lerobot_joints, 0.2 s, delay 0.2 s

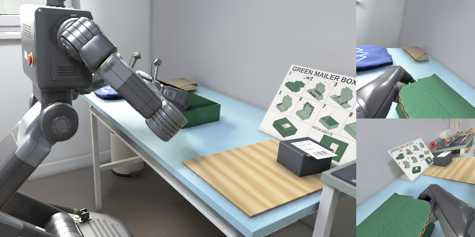R joints 41 35 -72 126 -17 -102 152, 467 -128 864, 75 34 -57, 41 -91 0, 0, tips 17 35 125, 16 55 126, 6 45 63, -10 43 56, -22 42 51. L joints 23 25 -52 126 -30 -96 133, 463 121 865, 75 -33 -57, -40 -92 0, 0, tips 18 -38 124, 16 -57 126, 6 -45 62, -10 -43 56, -22 -42 51. Torso joints 262. Base. Camera -265 -1150 1253, 53 78 -34, 84 -55 4
{"right_j1.pos": 41.2, "right_j2.pos": 34.7, "right_j3.pos": -72.1, "right_j4.pos": 125.9, "right_j5.pos": -17.3, "right_j6.pos": -102.3, "right_j7.pos": 151.6, "right_grip.pos": 0, "right_thumb_x.pos": 17.3, "right_thumb_y.pos": 35.0, "right_thumb_z.pos": 124.6, "right_index_x.pos": 16.2, "right_index_y.pos": 55.0, "right_index_z.pos": 126.3, "right_middle_x.pos": 6.1, "right_middle_y.pos": 44.6, "right_middle_z.pos": 62.8, "right_ring_x.pos": -10.2, "right_ring_y.pos": 43.4, "right_ring_z.pos": 56.2, "right_little_x.pos": -21.9, "right_little_y.pos": 41.8, "right_little_z.pos": 50.9, "left_j1.pos": 22.7, "left_j2.pos": 24.8, "left_j3.pos": -52.5, "left_j4.pos": 125.9, "left_j5.pos": -29.7, "left_j6.pos": -96.1, "left_j7.pos": 133.3, "left_grip.pos": 0, "left_thumb_x.pos": 18.0, "left_thumb_y.pos": -38.0, "left_thumb_z.pos": 124.0, "left_index_x.pos": 16.1, "left_index_y.pos": -57.2, "left_index_z.pos": 126.1, "left_middle_x.pos": 6.4, "left_middle_y.pos": -45.3, "left_middle_z.pos": 62.4, "left_ring_x.pos": -10.2, "left_ring_y.pos": -43.2, "left_ring_z.pos": 55.5, "left_little_x.pos": -21.9, "left_little_y.pos": -42.1, "left_little_z.pos": 50.9, "t1.pos": 262.2, "forward.pos": 0.0, "left.pos": 0.0, "turn_left.pos": 0.0}

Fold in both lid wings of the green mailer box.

{"right_j1.pos": 36.7, "right_j2.pos": 33.9, "right_j3.pos": -67.6, "right_j4.pos": 130.0, "right_j5.pos": -20.2, "right_j6.pos": -104.3, "right_j7.pos": 146.6, "right_grip.pos": 21, "right_thumb_x.pos": 15.2, "right_thumb_y.pos": 20.8, "right_thumb_z.pos": 124.6, "right_index_x.pos": 14.1, "right_index_y.pos": 74.4, "right_index_z.pos": 123.5, "right_middle_x.pos": 6.1, "right_middle_y.pos": 43.6, "right_middle_z.pos": 67.8, "right_ring_x.pos": -10.2, "right_ring_y.pos": 39.2, "right_ring_z.pos": 61.4, "right_little_x.pos": -22.0, "right_little_y.pos": 40.8, "right_little_z.pos": 54.1, "left_j1.pos": 22.4, "left_j2.pos": 24.9, "left_j3.pos": -52.9, "left_j4.pos": 129.8, "left_j5.pos": -30.1, "left_j6.pos": -99.3, "left_j7.pos": 131.6, "left_grip.pos": 19, "left_thumb_x.pos": 16.0, "left_thumb_y.pos": -23.4, "left_thumb_z.pos": 125.0, "left_index_x.pos": 14.9, "left_index_y.pos": -72.9, "left_index_z.pos": 124.6, "left_middle_x.pos": 6.4, "left_middle_y.pos": -42.3, "left_middle_z.pos": 68.6, "left_ring_x.pos": -10.2, "left_ring_y.pos": -41.2, "left_ring_z.pos": 59.5, "left_little_x.pos": -21.0, "left_little_y.pos": -39.1, "left_little_z.pos": 55.0, "t1.pos": 261.9, "forward.pos": 0.0, "left.pos": -0.1, "turn_left.pos": 0.0}
